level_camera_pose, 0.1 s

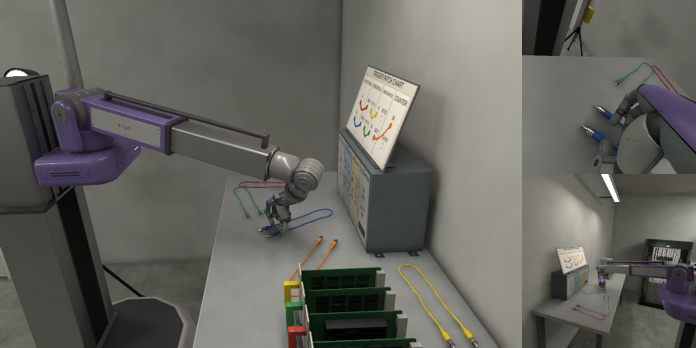R 17 565 972, -8 100 -5, -53 0 85, 7, tips 17 29 104, 18 66 105, 6 37 87, -8 31 79, -18 32 70. Base. Camera 589, -2 37 93, 100 5 0
R504641493492600495447500585007t500500500i500500500m500500500r500500500l500500500 B500500500

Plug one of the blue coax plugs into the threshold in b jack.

R503645493492600495447500585007i500501500m499500500r500500499
